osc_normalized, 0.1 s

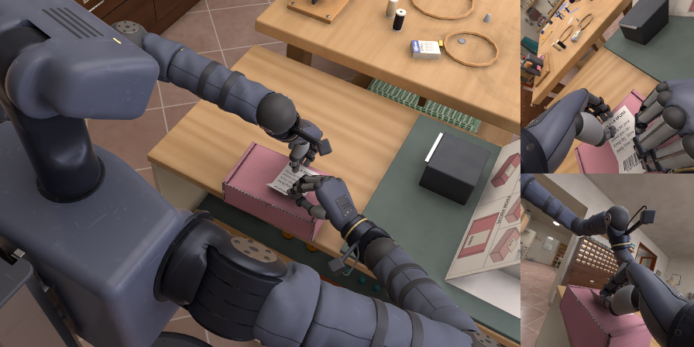R 426 -137 904, 13 84 -53, 40 45 80, 0, tips 16 41 123, 21 50 125, 7 49 125, -13 45 121, -28 49 110. L 506 -107 896, -11 2 -99, -98 17 11, 16, tips 15 -31 124, 21 -62 125, 4 -62 126, -12 -62 122, -27 -65 109. Base. Camera -186 -395 1800, 54 30 -78, 52 -86 3

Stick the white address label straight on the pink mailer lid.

[0.000, 0.000, 0.000, 0.000, 0.000, 0.000, 1.00, -0.002, -0.017, 0.010, 0.002, 0.016, 0.009, 0.000, 0.007, 0.001, 0.000, 0.000, 0.000, 0.000, 0.000, 0.000, 0.000, -0.003, -0.031, 0.000, 0.000, 0.000, 0.66, 0.000, 0.000, 0.000, 0.000, 0.000, 0.000, 0.000, 0.000, 0.000, 0.000, 0.000, 0.000, 0.000, 0.000, 0.000, 0.000, 0.000, 0.000]
